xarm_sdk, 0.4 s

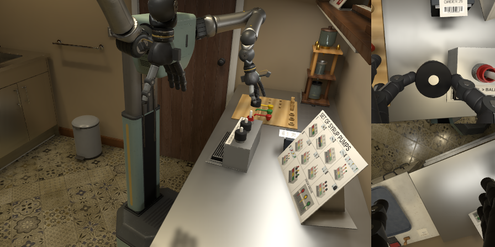R 450 -499 1320, 0 0 -100, 0 100 0, 126, tips 0 -75 145, 23 74 147, 0 74 147, -23 74 147. L 457 247 1068, 33 5 -94, 17 -99 0, 46, tips 0 33 145, 23 -78 145, 0 -30 146, -23 -78 145. Base. Camera 974 -1141 1626, -51 74 -44, 82 58 3
right.set_servo_cartesian([449.9, -499.2, 1319.6, 180.0, -0.2, 180.0])
right.set_gripper_position(850)
right.move_thumb(0.0, -75.3, 145.1)
right.move_index(23.0, 73.6, 146.7)
right.move_middle(0.0, 73.6, 146.7)
right.move_ring(-23.0, 73.6, 146.7)
left.set_servo_cartesian([457.2, 247.1, 1068.4, 179.9, -19.6, 9.7])
left.set_gripper_position(309)
left.move_thumb(0.0, 33.2, 144.8)
left.move_index(23.0, -78.0, 144.7)
left.move_middle(0.0, -30.3, 146.1)
left.move_ring(-23.0, -77.8, 145.3)
base.move(0.0, 0.0, 0.0)

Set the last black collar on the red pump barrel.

right.set_servo_cartesian([449.2, -500.1, 1320.1, 179.9, -0.1, 180.0])
left.set_servo_cartesian([443.2, 161.8, 1098.6, 180.1, -19.6, 7.5])
left.set_gripper_position(208)
left.move_thumb(0.0, 20.2, 142.2)
left.move_index(23.0, -78.6, 145.2)
left.move_middle(0.0, -10.4, 141.1)
left.move_ring(-23.0, -77.7, 145.4)
